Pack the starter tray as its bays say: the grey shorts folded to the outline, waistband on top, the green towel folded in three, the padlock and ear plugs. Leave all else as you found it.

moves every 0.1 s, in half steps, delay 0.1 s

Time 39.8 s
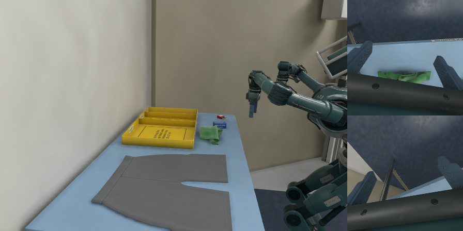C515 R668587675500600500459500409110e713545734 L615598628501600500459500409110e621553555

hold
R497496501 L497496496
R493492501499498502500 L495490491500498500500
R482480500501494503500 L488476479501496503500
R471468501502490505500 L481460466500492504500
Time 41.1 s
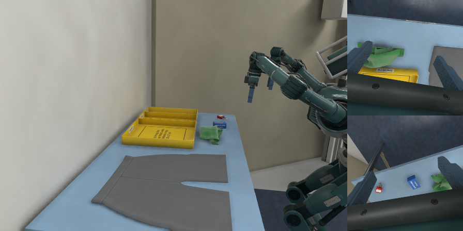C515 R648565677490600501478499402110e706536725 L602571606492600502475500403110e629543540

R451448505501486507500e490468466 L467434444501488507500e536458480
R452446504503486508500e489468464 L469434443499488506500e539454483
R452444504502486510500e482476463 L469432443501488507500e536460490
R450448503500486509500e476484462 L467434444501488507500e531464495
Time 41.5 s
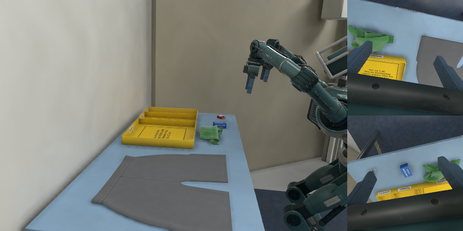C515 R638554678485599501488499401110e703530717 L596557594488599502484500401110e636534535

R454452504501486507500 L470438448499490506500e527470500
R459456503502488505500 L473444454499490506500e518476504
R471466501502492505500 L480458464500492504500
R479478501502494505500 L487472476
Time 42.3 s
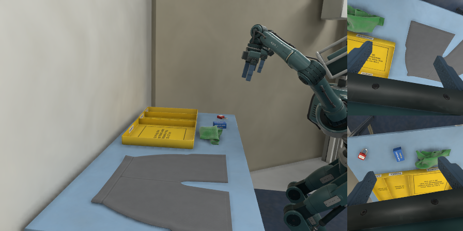C515 R626542679479598500500500400110e696526706 L588542581482598502493500400110e643527535

L499500502
hold
hold
B500502501
B501505503
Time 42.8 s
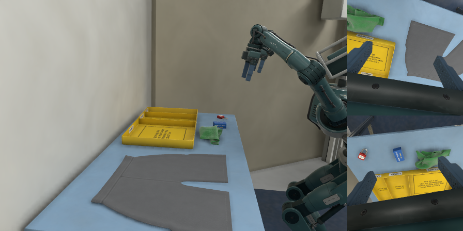C515 R626542679479598500500500400110e696526706 L588542581482598502493500400110e643527535

B502509506
B503513508
B503516510
B503519512
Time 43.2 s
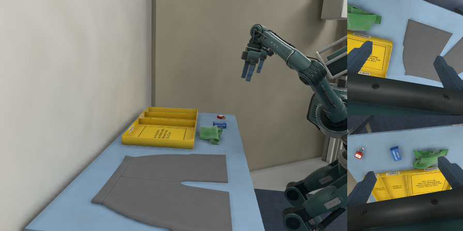C515 R624542676479598500501500400110e693526703 L587542577482598501494500400110e642527531

B504523515
B505526516
B505528518
B506530520
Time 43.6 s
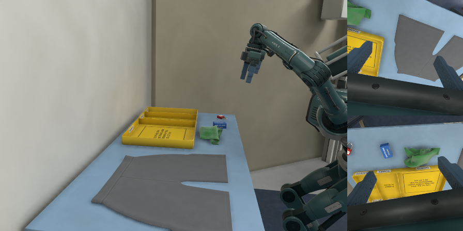C515 R616542662479598499505500400110e684526694 L583542563482598501498500400110e640527520

B506533521
B506535522
B506537523
B507538524
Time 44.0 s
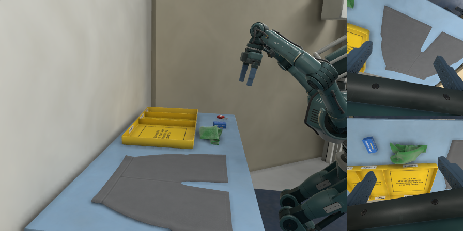C515 R605542644479598498511500401110e671526679 L578542542482598500504500400110e638527503

B507539525
B507539526
B507540526
B507540525
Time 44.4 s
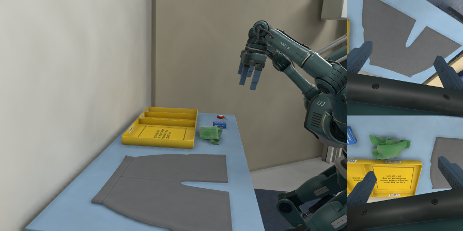C515 R594542621480598496518500402110e657526661 L575542517482598498512500401110e637527483

B507540525
B507540525
B507539525
B507538524
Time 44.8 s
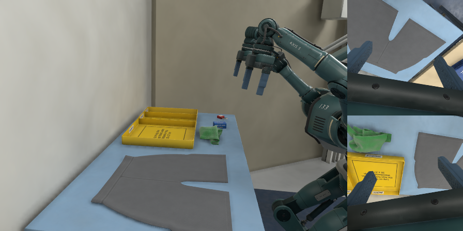C515 R584542596480598495526500403110e644526641 L573542492482598497519500402110e637527462

B507536523
B506534522
B506532521
B505530519
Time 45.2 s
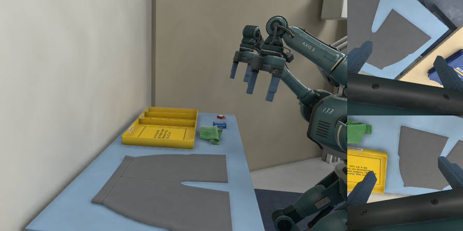C515 R577542573480598493532500405110e634526622 L573542468483598496526500403110e639527443

B505527517
B504524515
B504521514
B504518512
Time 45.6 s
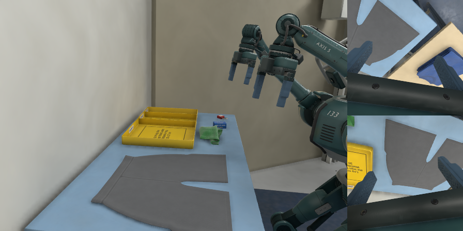C515 R572542555481598492537500407110e627526607 L574542450483598495531500405110e641527428

B503515510
B502512507
B501508505
hold
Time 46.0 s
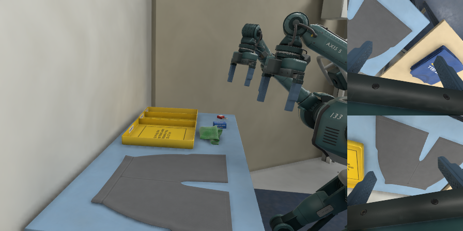C515 R570542545481598492540500408110e623526599 L575542440483598494534500406110e643527420

R499500502
hold
hold
hold
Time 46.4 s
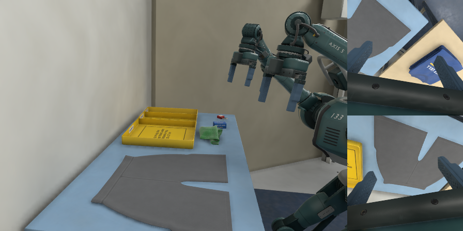C515 R570542544481598492540500408110e623526597 L575542439483598494534500406110e643527419

hold
hold
B502500503
B507499512
B515499525
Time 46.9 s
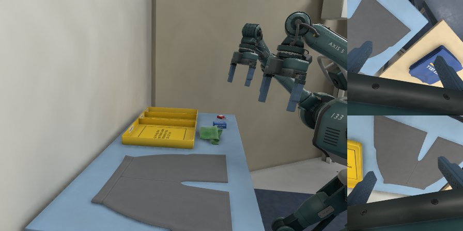C515 R570542544481598492541500409110e622526597 L575542439483598494534500406110e643527419

B523499538
B529499550
B535498560
B540498569
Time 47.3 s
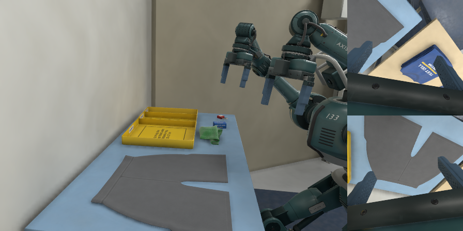C515 R560542531482598490550500413110e607526590 L576542428484598492543500410110e646527415

B544499574
B546499577
B546499578
B544499577
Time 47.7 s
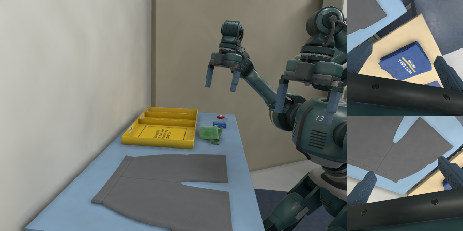C515 R543542503485598486567500426110e576526571 L581542405486598489562500421110e652527408

B542499573
B538499566
B534499558
B528499547
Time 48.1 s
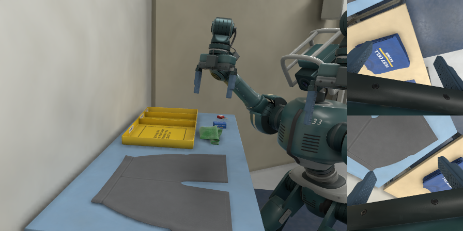C515 R533542472488598483581500442110e551526545 L591542384488598487577500436110e660527402

B521499535
B513499522
B505500510
hold
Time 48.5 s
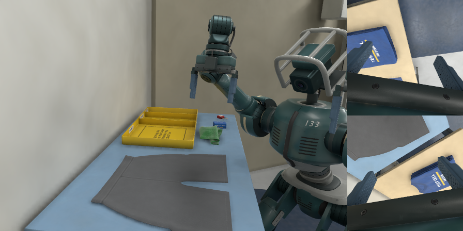C515 R530542454490598482587500451110e540526529 L597542374490598485584500445110e664527399

hold
hold
hold
hold
